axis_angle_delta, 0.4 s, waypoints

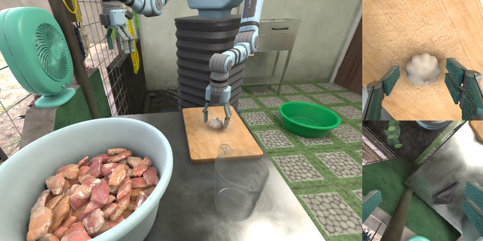R 527 -114 303, 0 0 -100, 0 100 0, 120. L 397 282 54, -1 0 -100, -26 97 1, 74. Camera 967 597 463, -63 -56 -54, -65 76 -3

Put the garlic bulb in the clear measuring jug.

right position: 0.0 0.0 0.0
left position: 0.0 -0.1 0.0; rotation: -0.44 -0.90 -0.01 0.7; gripper: 6.0
